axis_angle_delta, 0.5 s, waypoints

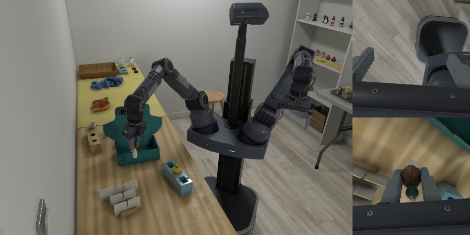R 568 -322 181, -1 -11 -99, -99 16 -1, 27. L 304 326 319, 0 0 -100, 0 -100 0, 110. Base. Camera 1485 307 917, -80 -36 -47, -41 91 1

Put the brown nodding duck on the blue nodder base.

right position: -7.4 14.0 -2.3; rotation: 0.01 0.01 -1.00 24.2; gripper: 1.7
left position: 0.0 0.0 0.0; rotation: -0.23 -0.97 -0.11 0.1
base: 0.0 0.0 0.0
